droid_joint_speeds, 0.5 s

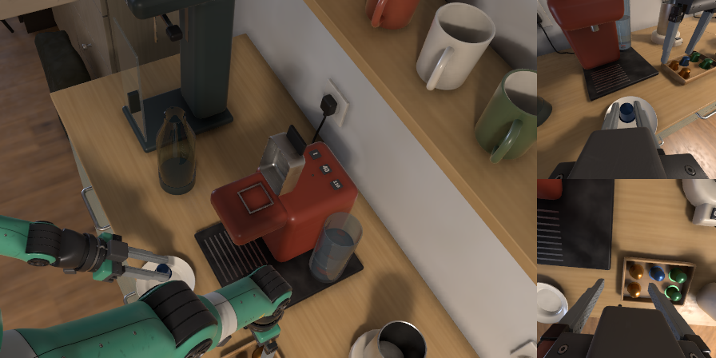R joints -12 39 16 0 -55 12, 380 -117 72, 0 0 -100, 0 -100 0, 80. L joints -21 -17 69 -9 2 9, 284 89 80, 75 -30 -59, -36 -93 0, 25. Torso joints 607. Base. Camera 135 -366 1146, 35 43 -83, 87 -49 11

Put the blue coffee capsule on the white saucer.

[0.00, 0.00, 0.00, 0.00, 0.00, 0.00, 0.00, -0.01, 0.10, -0.26, 0.05, 0.16, -0.04, 0.73, 0.000, 0.000, 0.000, 0.000]
